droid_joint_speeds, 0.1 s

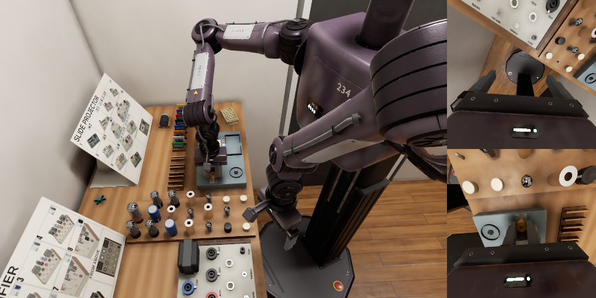R joints 79 57 -109 116 -67 -17 -102, 362 -226 81, 0 0 -100, 93 -36 0, 20. L joints 136 8 -143 136 -31 8 24, 305 97 197, 0 0 -100, 8 -100 0, 110. Torso joints 836. Base. Camera 540 369 864, -24 -64 -73, -92 40 -4

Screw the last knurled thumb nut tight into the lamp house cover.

[-0.05, -0.01, -0.02, -0.05, 0.06, -0.03, -0.05, 0.90, 0.00, 0.00, 0.00, 0.00, 0.00, 0.00, 0.00, 0.00, 0.000, 0.000, 0.000, 0.00]
